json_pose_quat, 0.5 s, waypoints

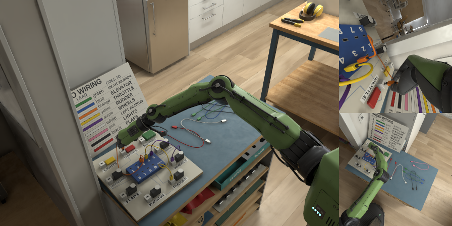R 494 -697 957, 28 -51 -82, 94 32 12, 2, tips 14 35 124, 16 58 126, 7 45 62, -10 43 56. Base. Camera 687 246 1941, -31 -69 -66, -90 44 -4
{"arm": {"position": [0.494, -0.697, 0.957], "rotation": [0.275, 0.569, 0.765, -0.126], "gripper": 0.002, "thumb": [0.014, 0.035, 0.124], "index": [0.016, 0.058, 0.126], "middle": [0.007, 0.045, 0.062], "ring": [-0.010, 0.043, 0.056]}, "base": [0.000, 0.000, 0.000]}

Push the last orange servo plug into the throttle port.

{"arm": {"position": [0.496, -0.697, 0.953], "rotation": [0.271, 0.579, 0.756, -0.142], "gripper": 0.000, "thumb": [0.016, 0.046, 0.120], "index": [0.018, 0.047, 0.122], "ring": [-0.010, 0.042, 0.056]}}
